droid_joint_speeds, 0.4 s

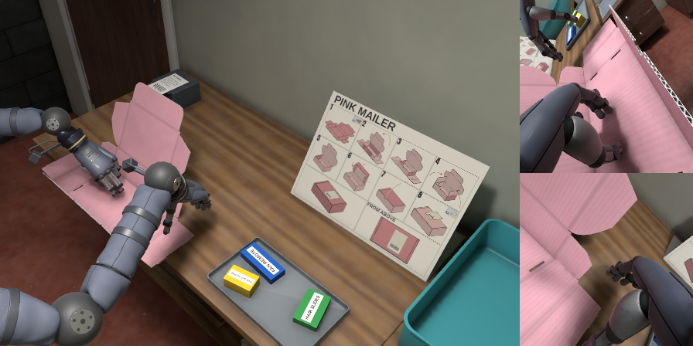R joints 49 28 -32 75 45 -77 9, 662 -231 853, -13 7 -99, 97 23 -11, 96, tips 15 -16 121, 21 103 125, 4 101 125, -13 101 121, -28 99 105. L joints 63 23 -73 67 89 -51 -58, 629 41 799, 22 -1 -98, -8 100 -3, 46, tips 15 -17 124, 24 -77 125, 6 -77 125, -10 -40 66, -22 -39 60. Torso joints 656. Base. Camera 160 -929 1750, 55 49 -67, 66 -75 0

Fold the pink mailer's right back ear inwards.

[0.04, -0.19, -0.08, -0.24, -0.12, 0.16, 0.00, 0.21, 0.000, 0.032, 0.006, 0.000, -0.017, 0.003, 0.000, -0.010, 0.000, 0.000, -0.003, 0.000, 0.000, 0.000, 0.000, 0.00, 0.00, 0.00, 0.00, 0.00, 0.00, 0.00, 0.48, 0.001, 0.005, 0.000, 0.000, 0.000, 0.000, 0.000, 0.000, 0.000, 0.000, 0.000, 0.000, 0.000, 0.000, 0.000, 0.000, 0.000, 0.000, 0.000]
